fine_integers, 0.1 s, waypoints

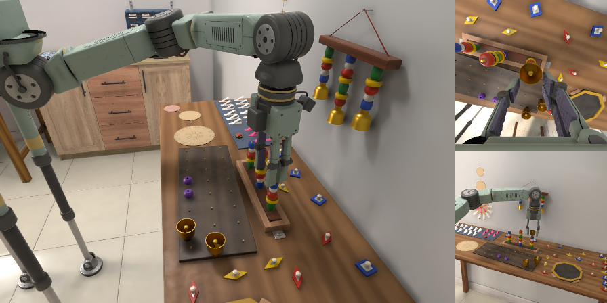R 737 -327 146, 0 0 -100, 26 -96 0, 44. Base. Camera 564 -737 468, 18 82 -54, 98 -21 1
73703,-32745,14618,-31136,-4173,-57,4381,0,0,0

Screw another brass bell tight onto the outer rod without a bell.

70036,-33692,14714,-30682,6453,-129,4382,-9,-15,4
